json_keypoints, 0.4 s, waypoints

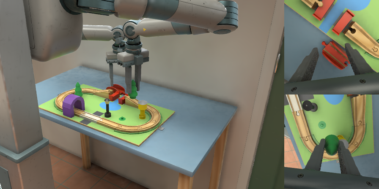R 382 -151 155, 0 0 -100, 94 -35 0, 32. L 562 50 68, -1 0 -100, -72 69 1, 67. Base. Camera -573 -768 678, 77 46 -43, 52 -85 2
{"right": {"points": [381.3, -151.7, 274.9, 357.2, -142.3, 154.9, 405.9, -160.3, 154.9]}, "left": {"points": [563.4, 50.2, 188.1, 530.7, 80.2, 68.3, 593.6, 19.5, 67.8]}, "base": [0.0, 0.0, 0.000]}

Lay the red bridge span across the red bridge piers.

{"right": {"points": [351.7, -108.5, 203.6, 342.2, -104.2, 83.6, 361.2, -111.2, 83.6]}, "left": {"points": [580.5, 87.4, 179.8, 536.7, 92.9, 60.0, 623.3, 80.6, 59.7]}, "base": [0.2, 0.0, 0.000]}
